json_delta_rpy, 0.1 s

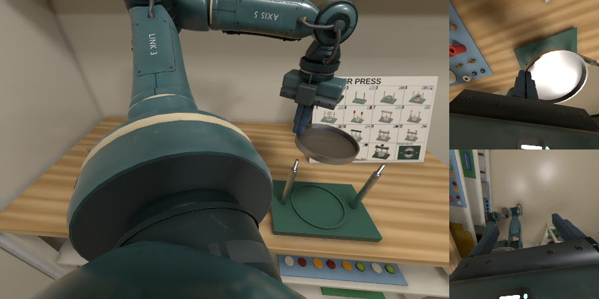R 307 -281 263, 0 0 -100, 0 -100 0, 110. L 339 390 237, 0 0 -100, 59 -81 0, 1. Base. Head 72 39. Camera 55 82 483, 23 74 -64, 95 -30 0

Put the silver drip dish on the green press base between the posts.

{"left": {"position": {"x": 9.9, "y": -9.5, "z": -14.8}, "rotation": {"roll": 0.1, "pitch": 0.0, "yaw": -3.7}, "grip": 0.00}}
